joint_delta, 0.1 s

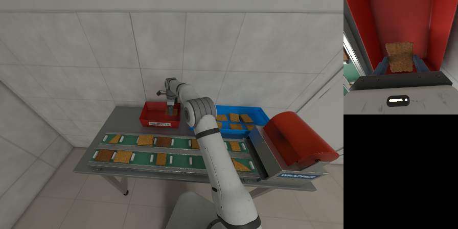R joints -46 57 51 0 72 110, 560 514 107, -1 0 -100, 90 43 -1, 69. Torso joints 490. Base. Head 29 44. Camera -4 191 686, 63 36 -69, 49 -87 0

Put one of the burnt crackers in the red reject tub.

R500519512500469500498 B500500500
